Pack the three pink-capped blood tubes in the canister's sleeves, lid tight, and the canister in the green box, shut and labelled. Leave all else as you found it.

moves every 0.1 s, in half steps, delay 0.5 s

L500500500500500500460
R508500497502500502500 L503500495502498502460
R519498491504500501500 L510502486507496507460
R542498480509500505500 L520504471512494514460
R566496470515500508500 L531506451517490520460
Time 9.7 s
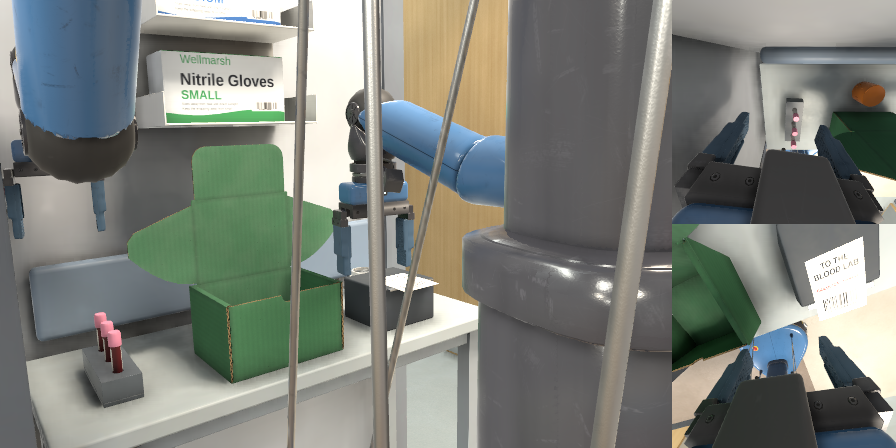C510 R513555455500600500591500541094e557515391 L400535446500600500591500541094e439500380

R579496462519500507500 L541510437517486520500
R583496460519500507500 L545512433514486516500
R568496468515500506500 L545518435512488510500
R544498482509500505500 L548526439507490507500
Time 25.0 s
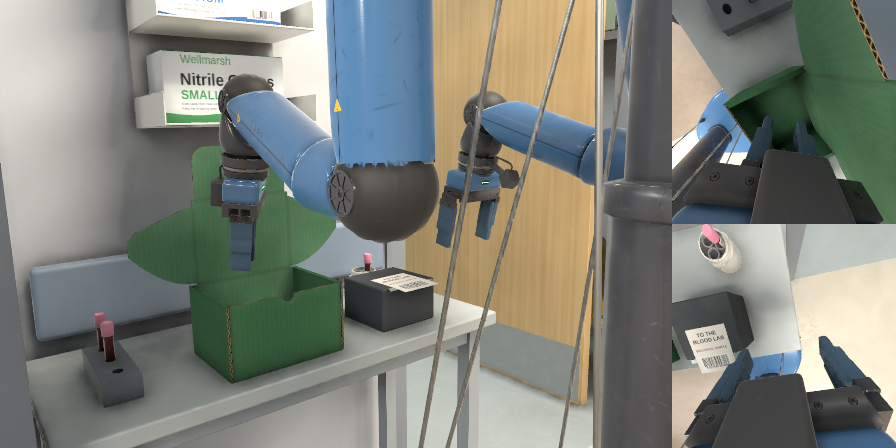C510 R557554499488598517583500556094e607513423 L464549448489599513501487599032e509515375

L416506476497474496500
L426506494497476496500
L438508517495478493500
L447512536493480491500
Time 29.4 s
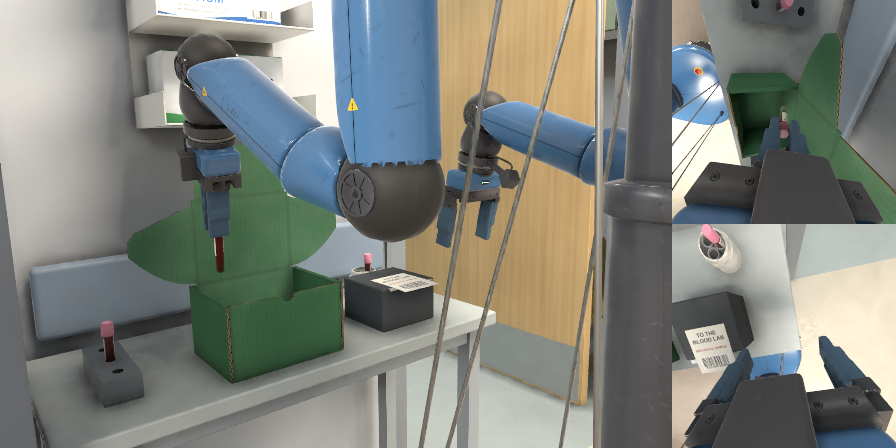C510 R557554499488598517583500556094e607513423 L458536447493595532458468585015e510515376

L590508578495510497500
L586510580495510497500
L579510586493510497500
L565510590492510497500
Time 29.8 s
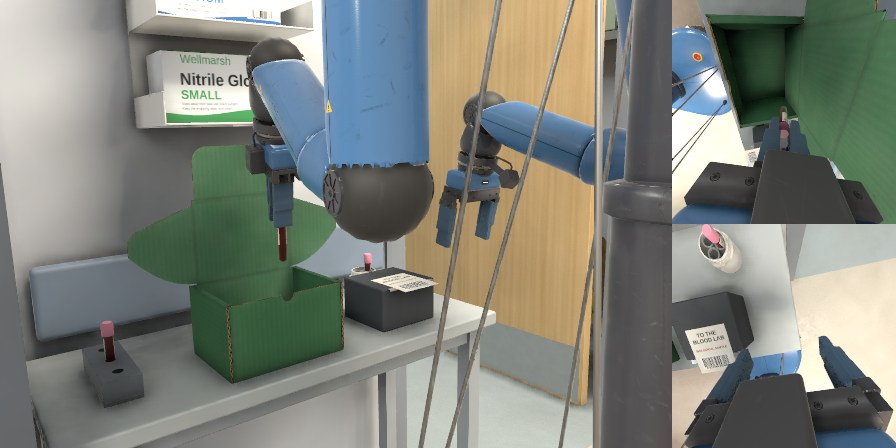C510 R557554499488598517583500556094e607513423 L477536460496595530463470588015e508515376

L550508594490508497500
L532506598488508500500
L517506607484510502500
L506506610482510503500
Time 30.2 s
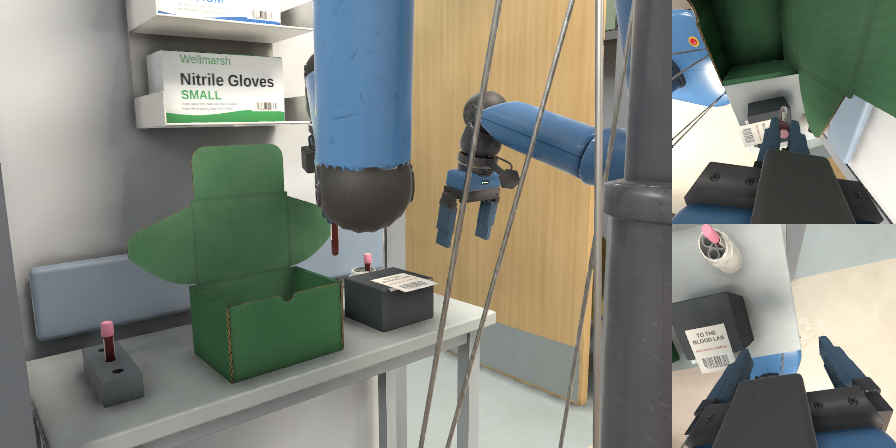C510 R557554499488598517583500556094e607513423 L500538478500596527470474592015e505515388

L498508601482508503500
L494512586482506503500
L495514561488504502500
L496514541492502501500
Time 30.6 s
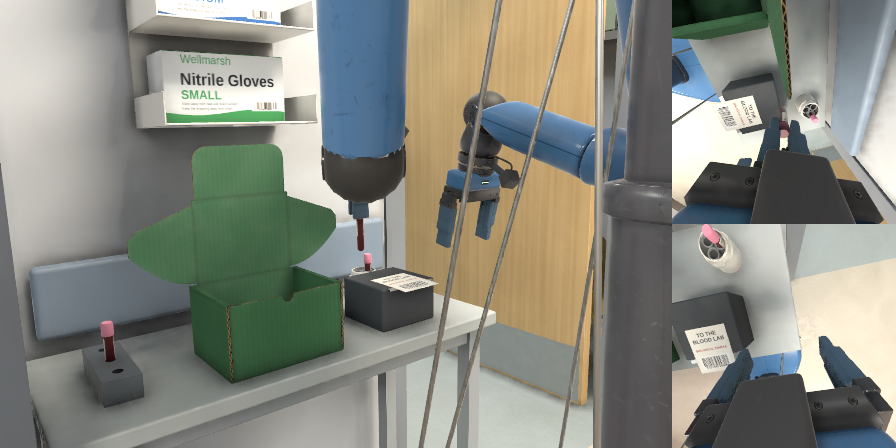C510 R557554499488598517583500556094e607513423 L509540496502598519476482595015e506511410

L496514525496502501500
L496512517498502500500
hold
hold
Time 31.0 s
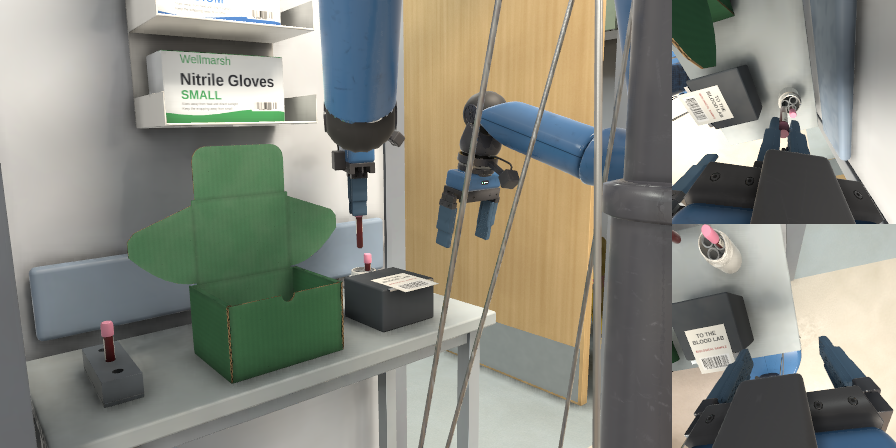C510 R557554499488598517583500556094e607513423 L510543519501600504483497598015e507497436

L500500500
hold
L500500500
L500508500
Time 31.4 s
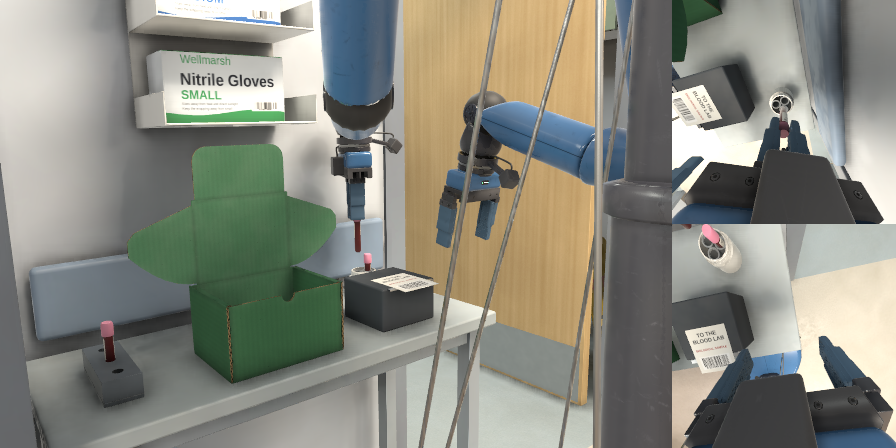C510 R557554499488598517583500556094e607513423 L509546524500600500484500599015e507490444

L498522500
L498536498
L498544498
L498544500
L500540500
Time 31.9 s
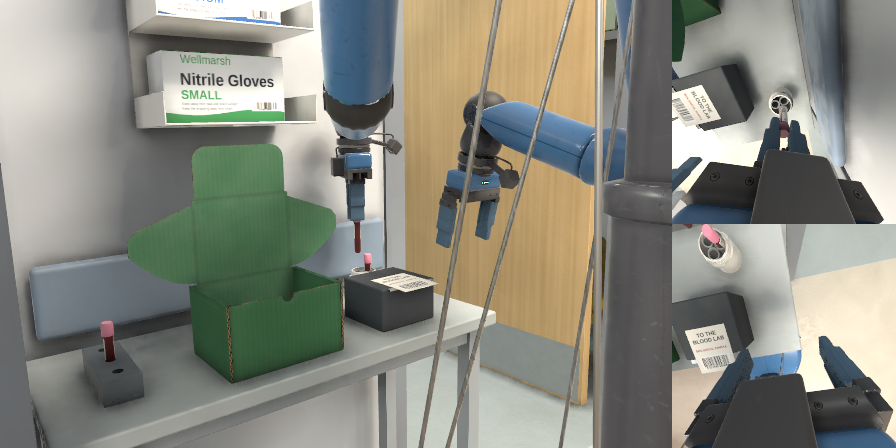C510 R557554499488598517583500556094e607513423 L509546524500600500484500599015e507490444

L500544500
L500550500
L500540500
L500526500500500500510
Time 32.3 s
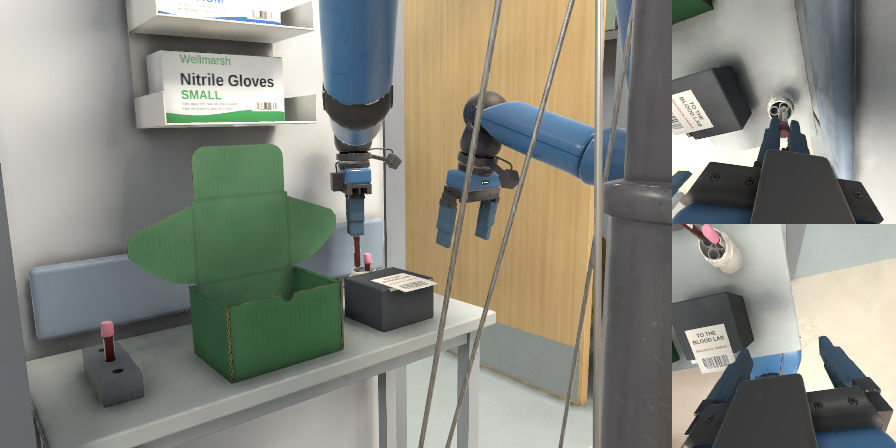C510 R557554499488598517583500556094e607513423 L509555524500600500484500599015e507489444

L500512500500500500508
L500504500
hold
hold
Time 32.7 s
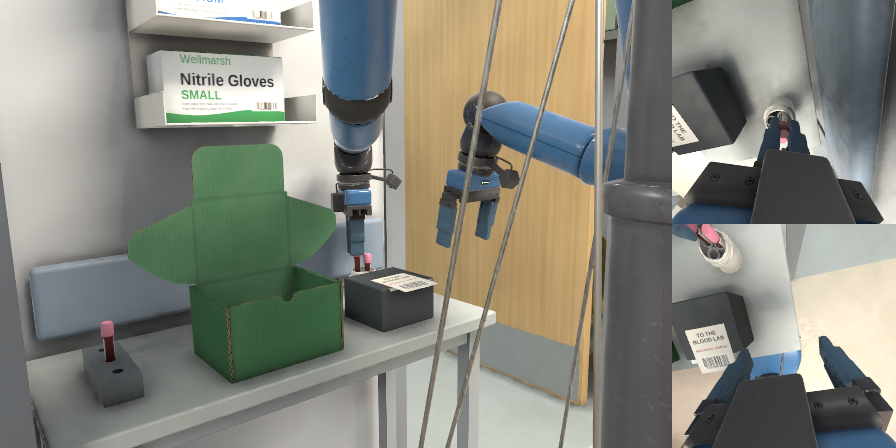C510 R557554499488598517583500556094e607513423 L509565524500600500484500599015e507488446

hold
hold
hold
hold
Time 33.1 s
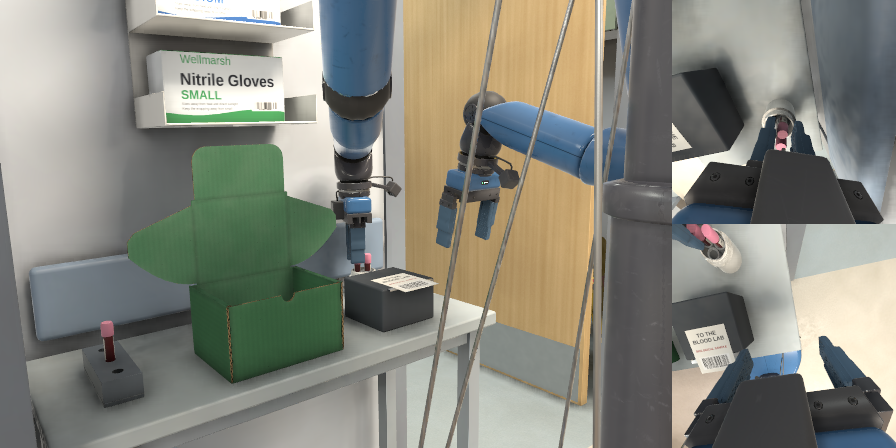C510 R557554499488598517583500556094e607513423 L509568524500600500484500599024e507486448

hold
hold
hold
hold
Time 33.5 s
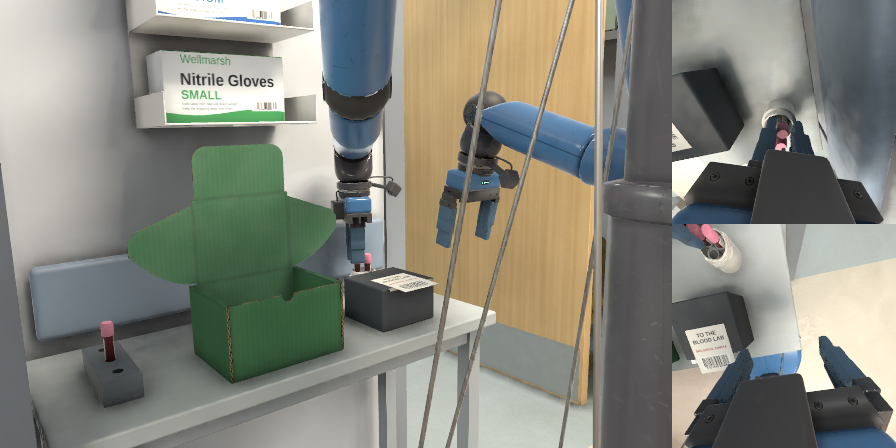C510 R557554499488598517583500556094e607513423 L509567524500600500484500599023e507486448

hold
hold
hold
hold
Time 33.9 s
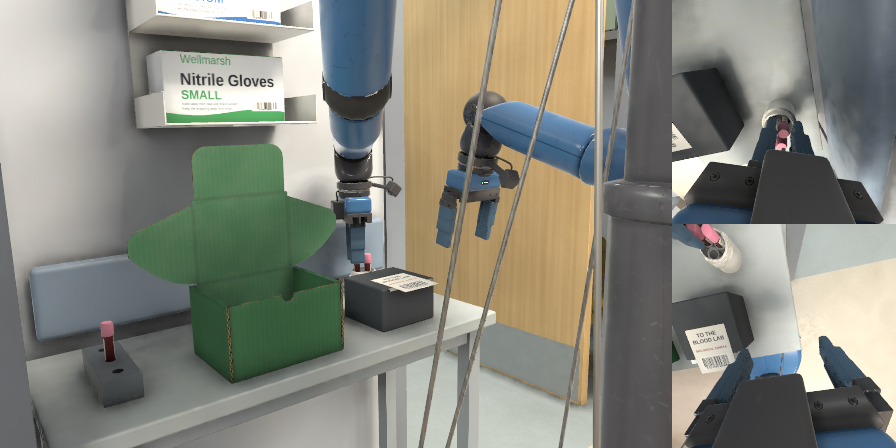C510 R557554499488598517583500556094e607513423 L509567524500600500484500599023e507486448

L500492500
L500482500
L502470498
L501460496500502502500
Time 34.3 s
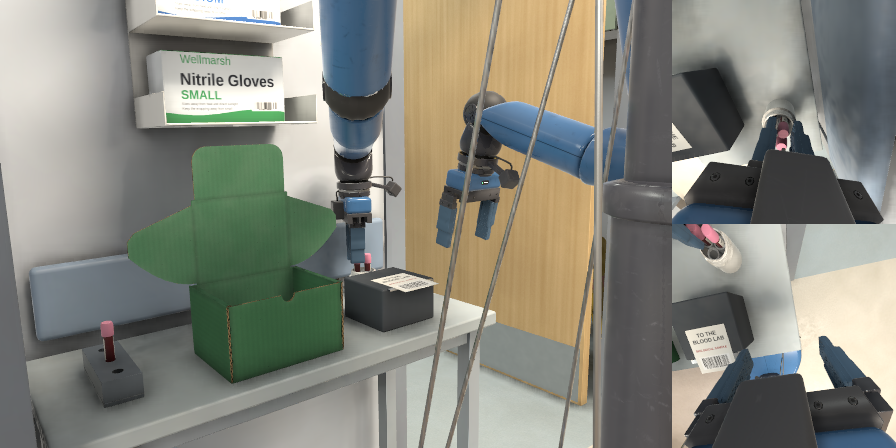C510 R557554499488598517583500556094e607513423 L509567524500600500484500599023e507486447

L502458484500506502500
L503464465501510504500
L503470439503516506500
L502476415505522505500
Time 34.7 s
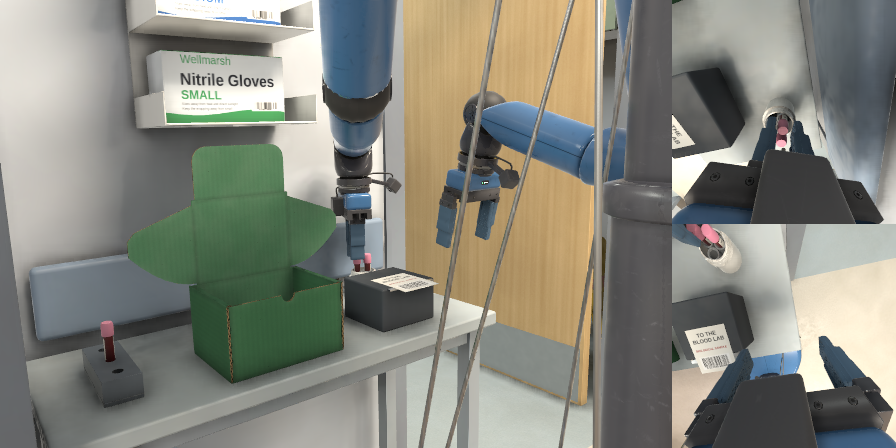C510 R557554499488598517583500556094e607513423 L509566524500600500484500599023e507487447

L501482395503526508500
L498488385503528508500
L490492386503530508500
L479494394503530508500
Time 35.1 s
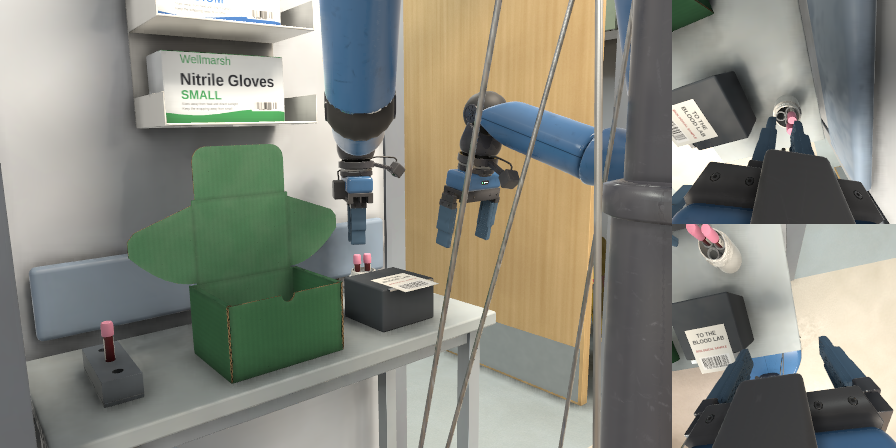C510 R557554499488598517583500556094e606513423 L509556519498600501490499599023e508493440

L460496403503526508500
L439496412503524508509
L422498420503524508500
L411500426501522508500
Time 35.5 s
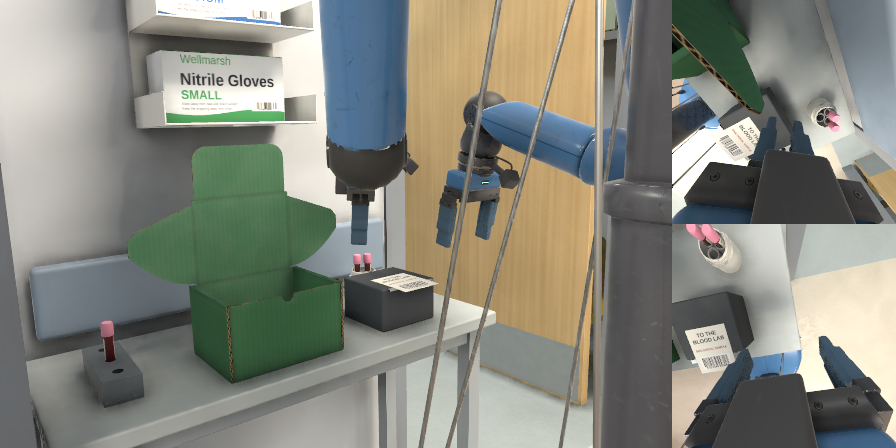C510 R557554499488598517583500556094e606513423 L509552496494600506510495599023e508508417

L403500429501520508500
L399500432501518508500
L400500436499518508500
L400502436499518508500
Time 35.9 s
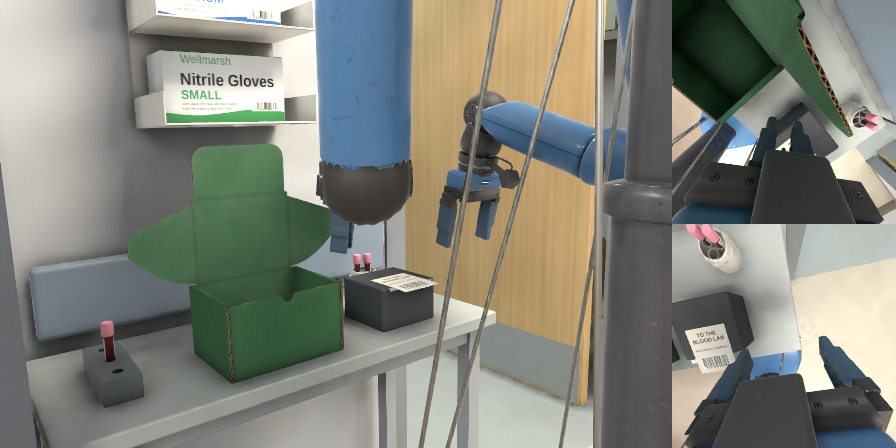C510 R557554499488598517583500556094e606513423 L498551475490599511530492595023e506515394

L400502436499518508500
L400502436499518506500
L398502436499518506500
L396504436499518508500
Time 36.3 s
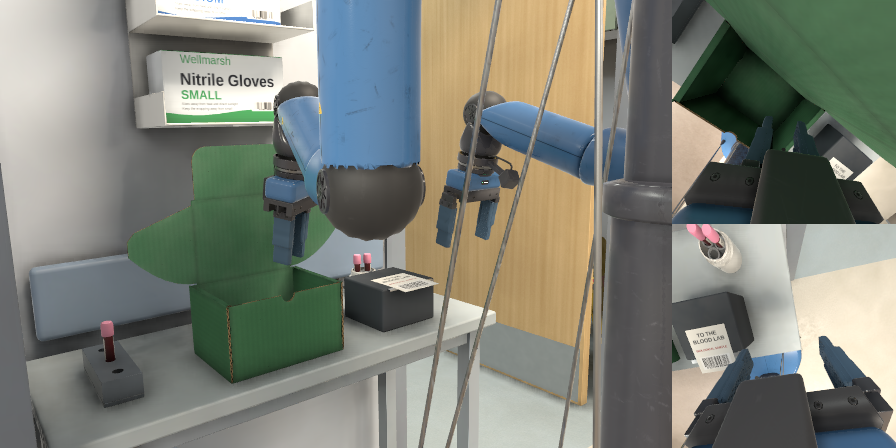C510 R557554499488598517583500556094e606513423 L477551460487598515544493589032e506516379

L396506438499518508500
L398510438497518507500
L409518446497516507500
L423526459499512506500
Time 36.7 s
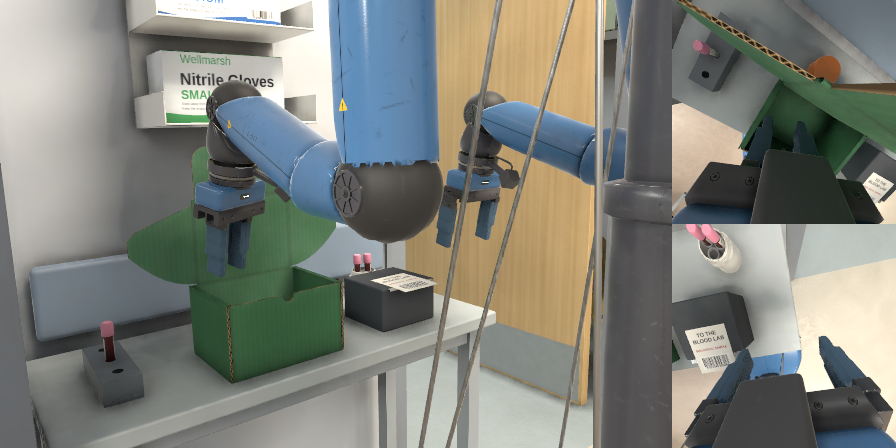C510 R557554499488598517583500556094e607513423 L455551446485597517557495582032e510515375

L446526475499508504500
L468520488
L485512494500502502500
hold
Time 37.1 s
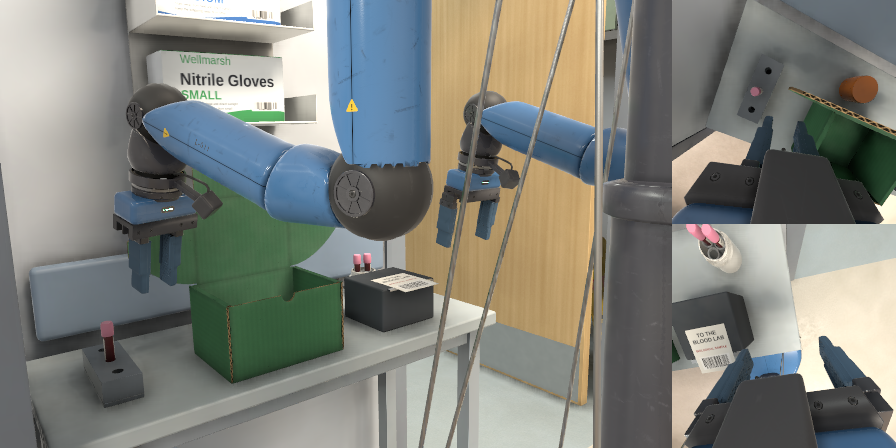C510 R557554499488598517583500556094e607513423 L435552434483597518567497574032e508515379

L500500500
hold
L500502500500500500496
L498508502
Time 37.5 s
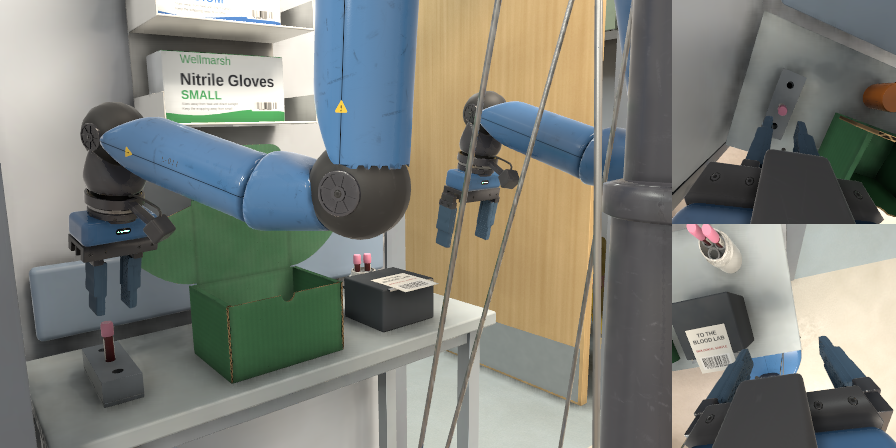C510 R557554499488598517583500556094e607513423 L423558428482597519572500570032e504516381

L497518505
L493530505498498500500
L493540507
L493536507
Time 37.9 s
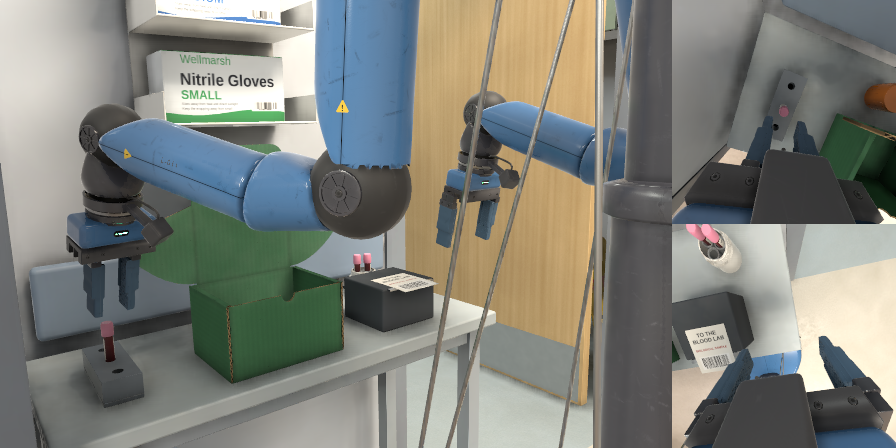C510 R557554499488598517583500556094e607513423 L422558428482596519572500569032e504516381

L494524503500500500472
L498512500
hold
hold
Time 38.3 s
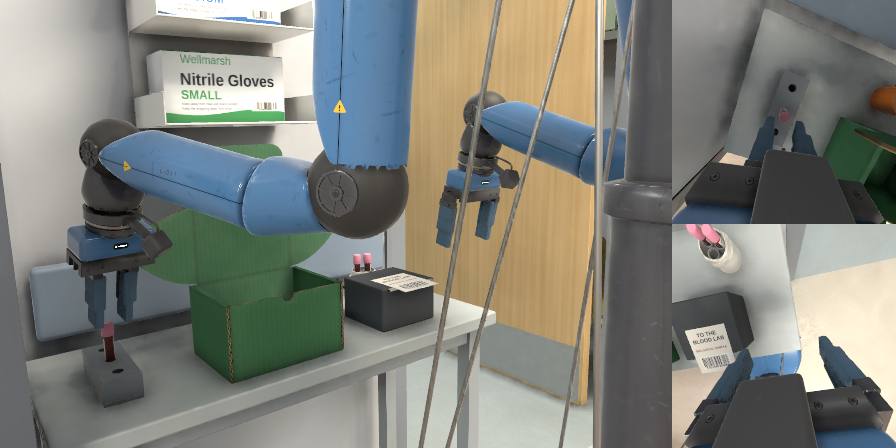C510 R557554499488598517583500556094e607513423 L421563429482597518572500570028e503516382

hold
L500494500
L502484500
L502466498
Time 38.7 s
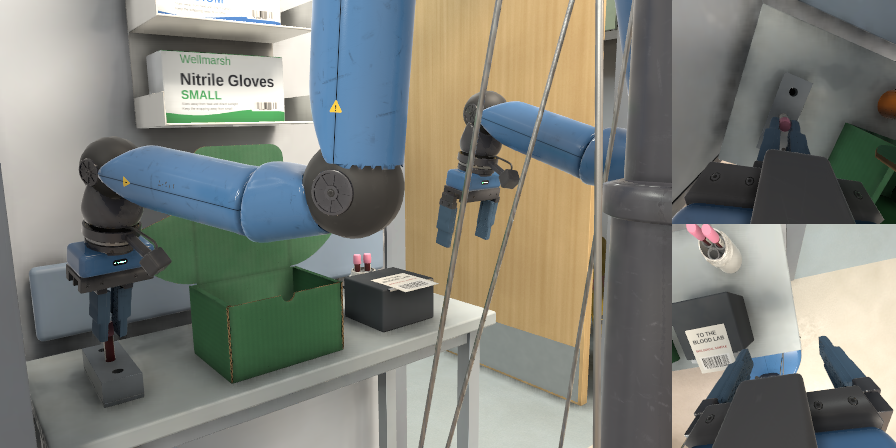C510 R557554499488598517583500556094e606513423 L420568430481597518572501570015e502515382

L504454497500500498500
L510450503
L522452511500502500500
L539448521502506502500
L557440530502510502500
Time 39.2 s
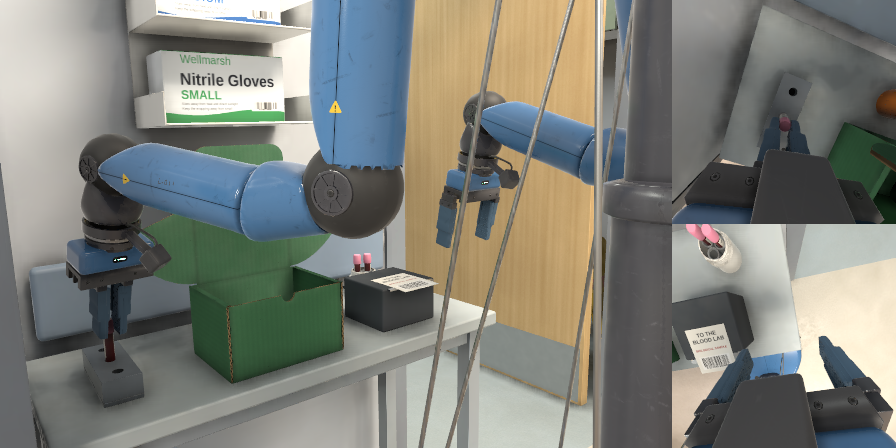C510 R557554499488598517583500556094e607513423 L420566430482597518572500570015e502515382

L573436542502512502500
L582440551504512501500
L587450554504512499500
L587462556504512499500
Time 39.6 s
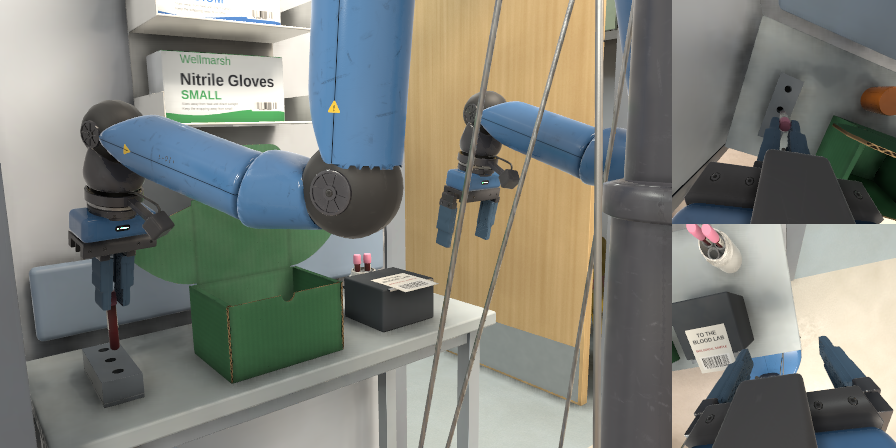C510 R557554499488598517583500556094e607513423 L423556430482597518572500569015e502515382

L591476560504512497500
L596488563504514497500
L598496565502514498500
L599500567501514496500
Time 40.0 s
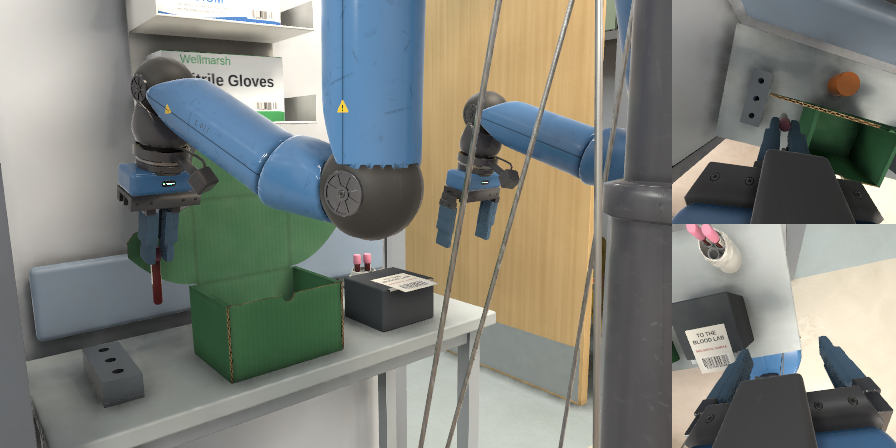C510 R557554499488598517583500556094e607513423 L438542439482596522577501563015e507516380

L599502567501514496500
L599504567501514496500
L599506569501514496500
L597508571499514496500
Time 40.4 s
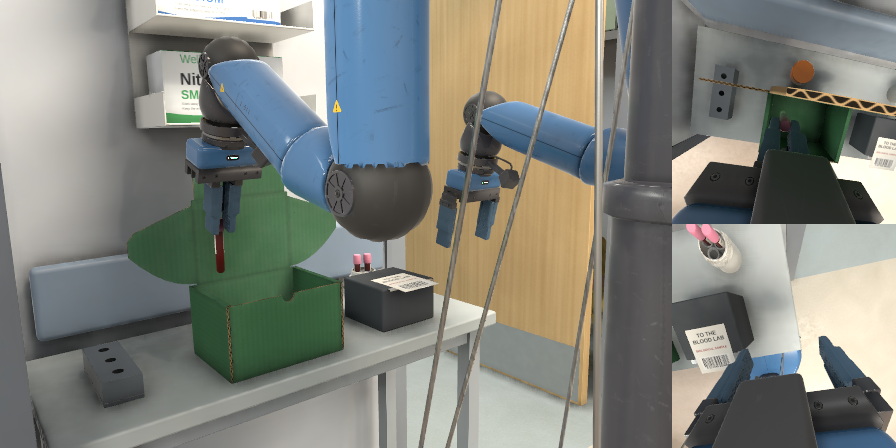C510 R557554499488598517583500556094e607513423 L459536451484595525583499556015e508515377

L595508573497514496500
L588508576497514496500
L572506581497514496500
L557506587498512498500
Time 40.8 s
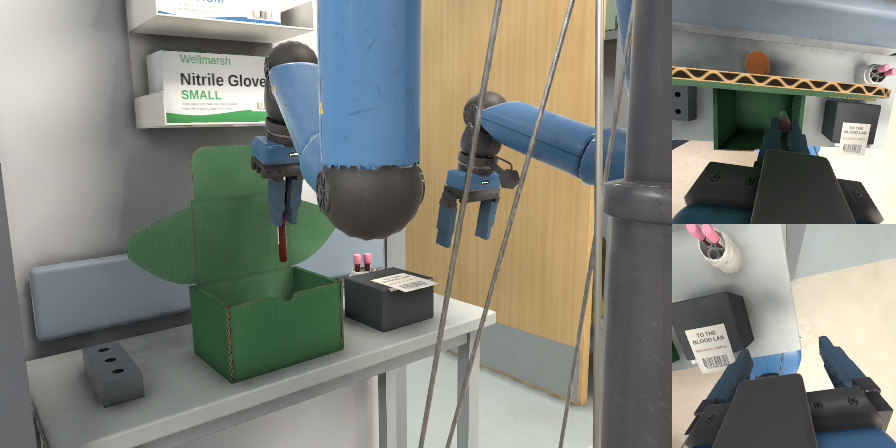C510 R557554499488598517583500556094e607513423 L481536465488596527588497547015e506516380

L542510597498512500500
L529512605498512502500
L519516600501510504500
L511518589501508504500
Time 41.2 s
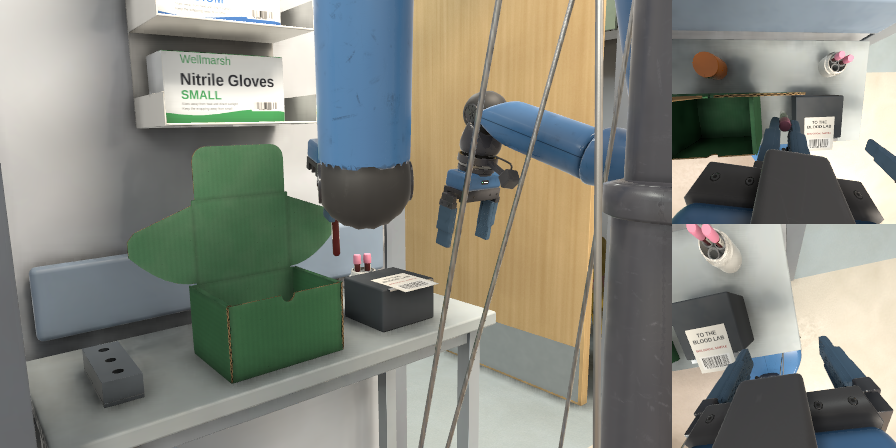C510 R557554499488598517583500556094e607513423 L499538479492596526592497539015e506515393

L507520566
L504520542502504502500
L502518526
L500512516
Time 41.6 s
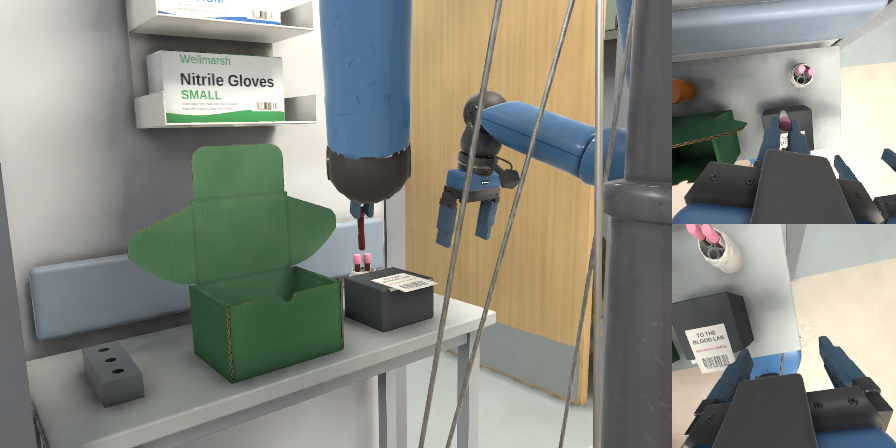C510 R557554499488598517583500556094e607513423 L511540501495597524596498529015e508510412

L499508508500500500500
hold
hold
hold
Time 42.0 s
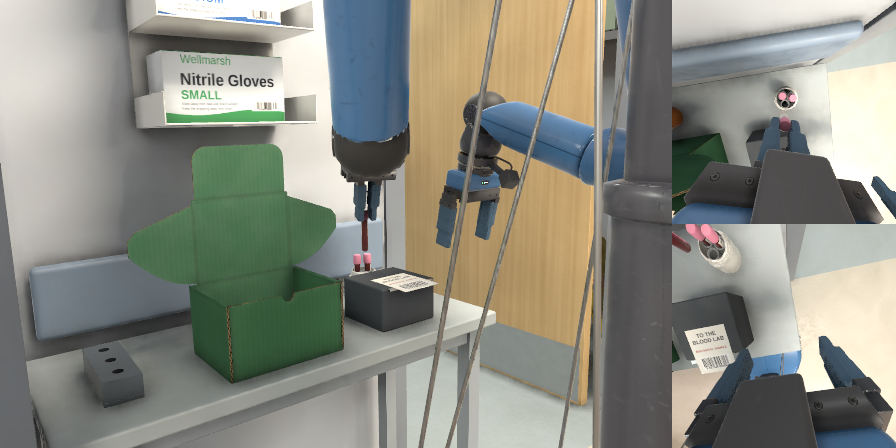C510 R557554499488598517583500556094e607513423 L514545516494597524597500525015e510504424

L500508500
L500520500
L500534502
L500542502
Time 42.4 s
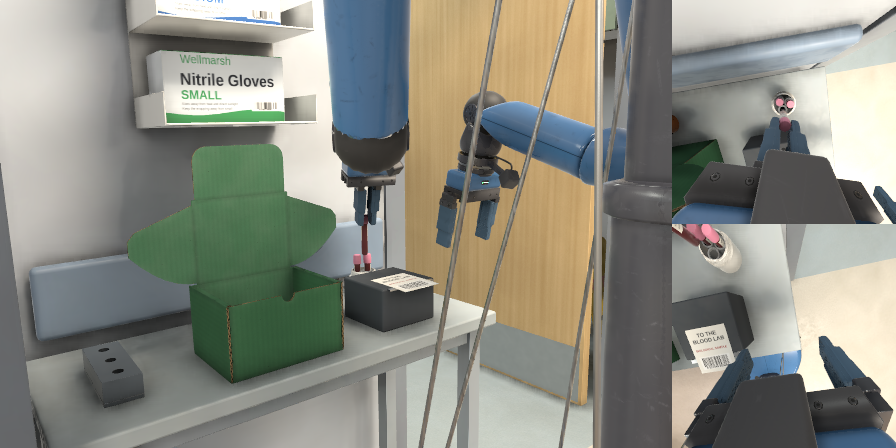C510 R557554499488598517583500556094e607513423 L514547519494597525597500525015e510503426

L500542502
L500540500
L500544498
L502550498
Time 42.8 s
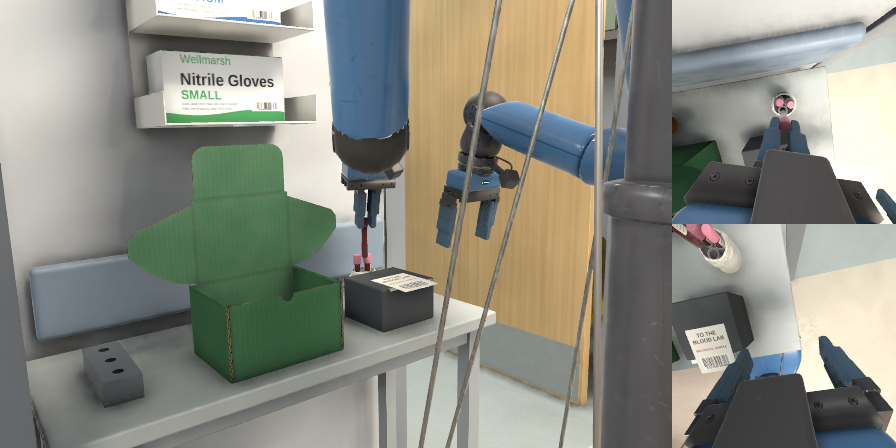C510 R557554499488598517583500556094e607513423 L514549519494597525597500525015e510504426

L502540500
L500526500500500500510
L500514500500500500508
hold
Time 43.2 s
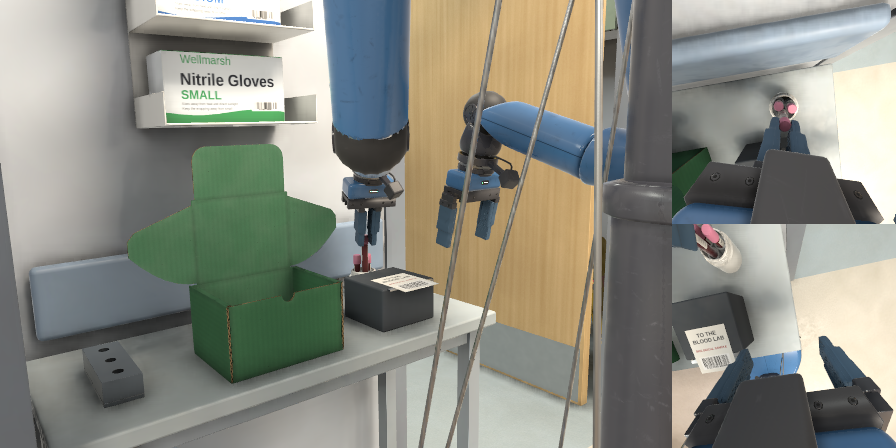C510 R557554499488598517583500556094e607513423 L514558519494597525597500525015e510504425

hold
hold
hold
hold
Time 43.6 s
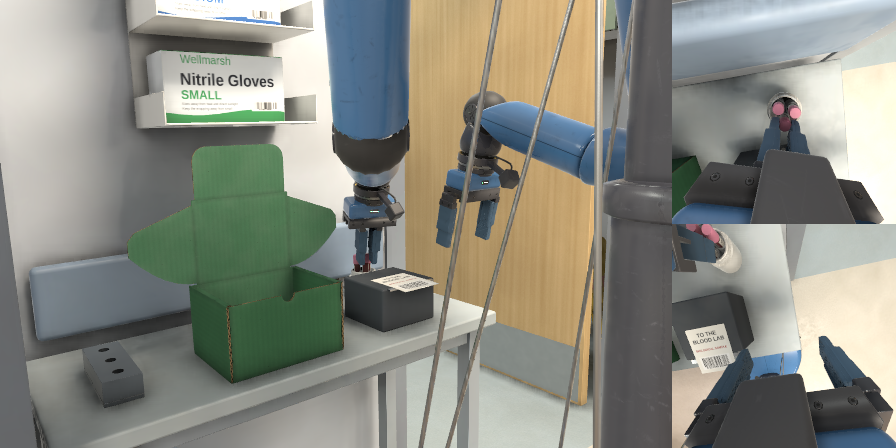C510 R557554499488598517583500556094e607513423 L514567519494597525597500525015e510504425

hold
hold
hold
hold
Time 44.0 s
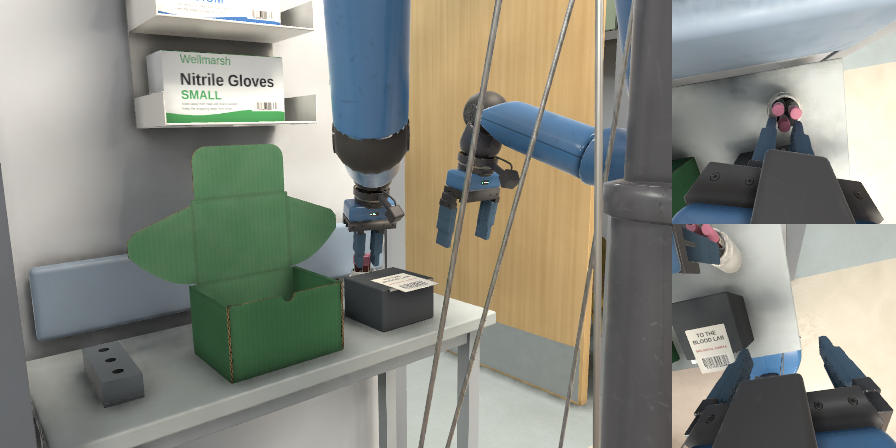C510 R557554499488598517583500556094e607513423 L514568519494597525597500525023e510504425

hold
hold
hold
hold
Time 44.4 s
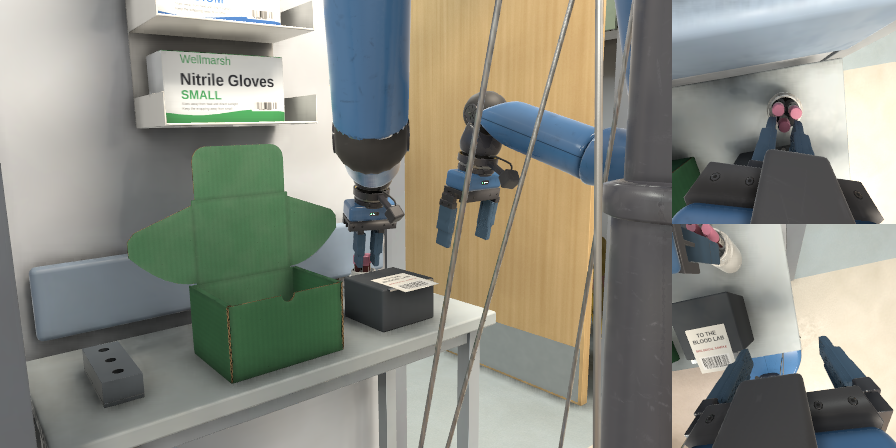C510 R557554499488598517583500556094e607513423 L514568519494597525597500525023e510504425

hold
hold
hold
hold
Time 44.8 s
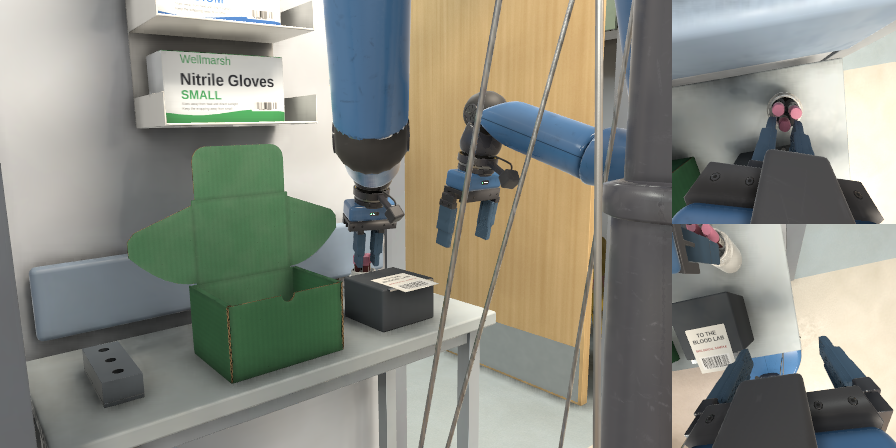C510 R557554499488598517583500556094e607513423 L514568519494597525597500525023e510504425

L500492500
L500482500
L498470500
L500462498
L500462488502500502500
R498500500500498500480 L502468473509500505500
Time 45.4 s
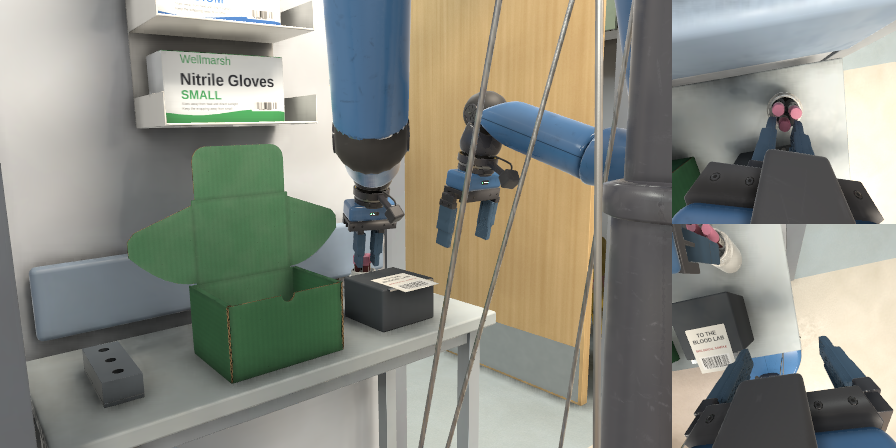C510 R557554499488598517583500556094e607513423 L514568519494597525597500525023e510504425

R486500504500492502500 L503472453515500508500
R471498506501484504500 L504474433520498511500
R441498515501472506500 L498482415528498512500
R416500522499458508500 L490492402532500512500
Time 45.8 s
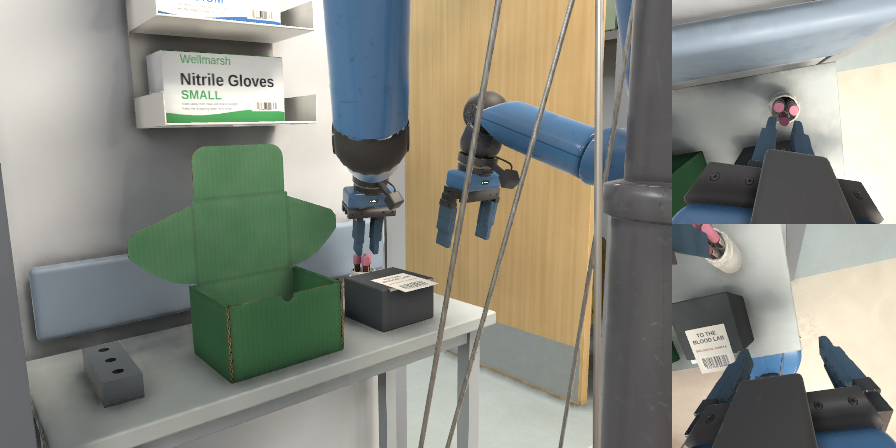C510 R557554499488598517583500556094e607513423 L514561519493597525597500525023e510504425

R397498527499446510500 L479502400534500509500
R387500528500440512500 L470508403533502505500
R385502529500440514500 L469510412531504504500
R387504526498440514500 L473510425527502504500
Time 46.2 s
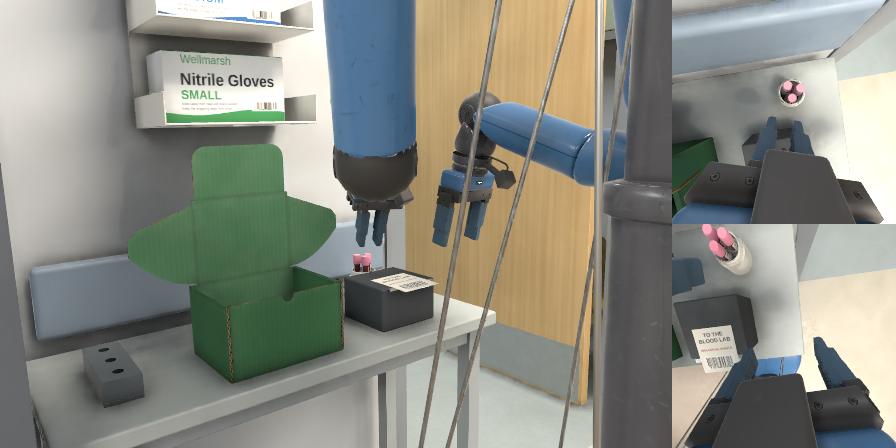C510 R553554500485598516577501564074e606513425 L514554507487592537597503526023e510510410

R388506520498440514500 L480508448519502503500
R391512516498440514500 L489504469510502501500
R396522507496440515500
R400530496496442515500 L498502498
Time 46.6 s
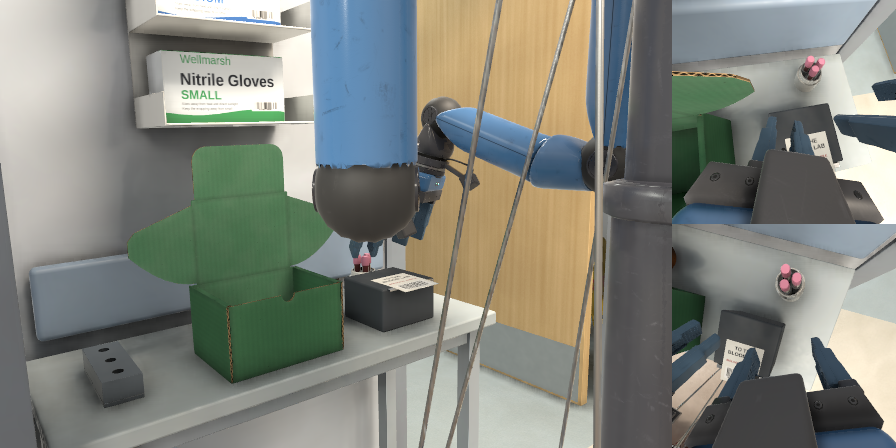C510 R529554506472596507544507589074e596516440 L509555485483579559597502525023e505515376

R404532479498446514500
R408530463500450516500 L500500498
R414524452504460516500
R418516447506470513500
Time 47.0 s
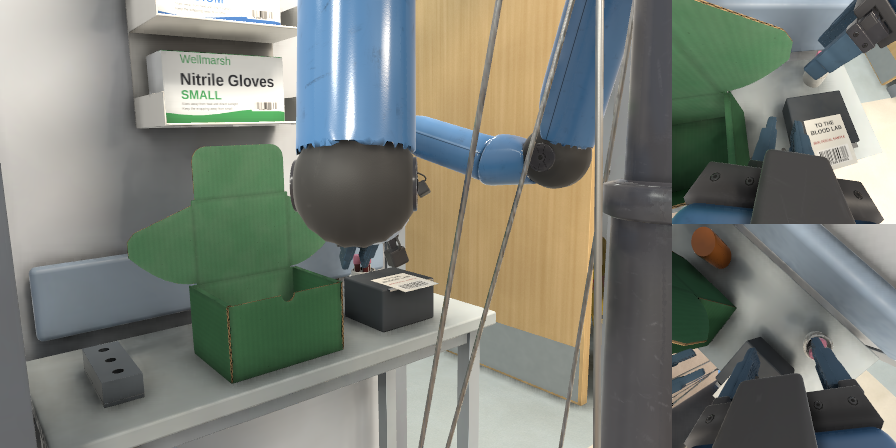C510 R508556510464593492504510599074e581513456 L505556475483571568597500524023e501512357

R420510447508478511500
R422506447507484509500
R424504446505492505500
R426504448502496502500
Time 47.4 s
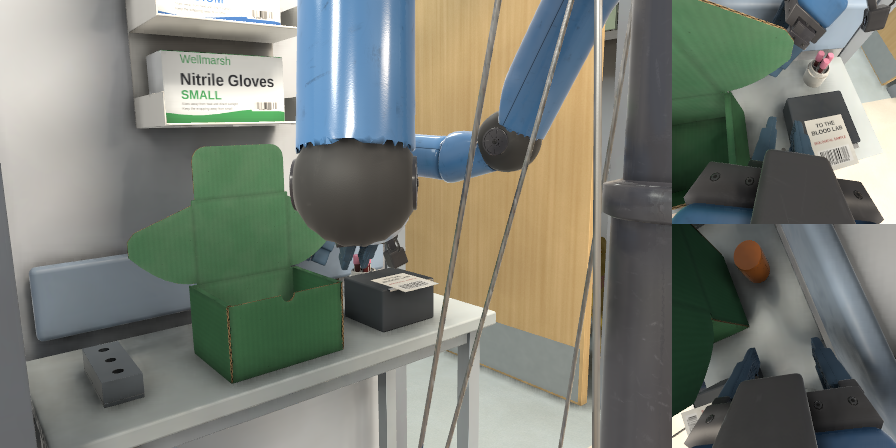C510 R486562507461588474462510592074e567507467 L505556475483571568597500524023e501512356

R439506452504498497500
R456506458
R473506468502502498500
R483506480502502498500
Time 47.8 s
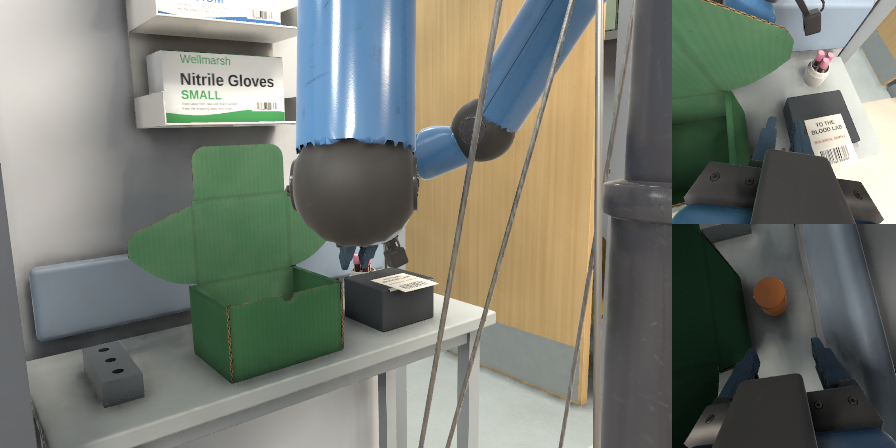C510 R466565494459586471444501583074e557503467 L505556475483571568597500524023e501512356

R493504491
hold
hold
R497508496
